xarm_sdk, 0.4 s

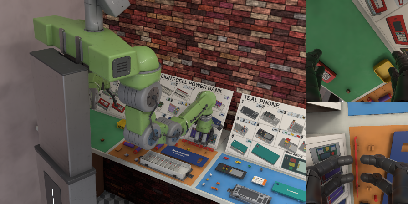R 587 -75 39, 13 5 -99, -93 -33 -14, 11, tips 18 -13 130, 18 14 131, -18 13 131, -18 -13 131. L 338 456 111, 0 0 -100, 92 -39 0, 126, tips 18 74 147, 18 -74 147, -18 -74 147, -18 74 147. Base. Camera -628 -1095 1029, 58 68 -45, 77 -64 4
right.set_servo_cartesian([586.6, -75.0, 39.2, -171.8, -0.2, -70.3])
right.set_gripper_position(73)
right.move_thumb(18.4, -13.3, 130.3)
right.move_index(18.4, 13.5, 130.6)
right.move_middle(-18.4, 13.4, 130.6)
right.move_ring(-18.4, -13.4, 130.7)
left.set_servo_cartesian([338.4, 455.9, 110.6, -179.9, 0.3, 67.2])
left.set_gripper_position(850)
left.move_thumb(18.4, 74.0, 146.6)
left.move_index(18.4, -74.1, 146.5)
left.move_middle(-18.4, -74.1, 146.5)
left.move_ring(-18.4, 74.1, 146.5)
base.move(0.0, 0.0, 0.0)

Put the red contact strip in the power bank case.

right.set_servo_cartesian([592.8, -74.4, 37.5, -171.0, -0.2, -70.4])
right.set_gripper_position(75)
right.move_index(18.4, 13.4, 130.7)
right.move_middle(-18.4, 13.3, 130.7)
right.move_ring(-18.4, -13.3, 130.8)
left.set_servo_cartesian([337.9, 455.7, 110.8, -179.9, 0.3, 67.2])
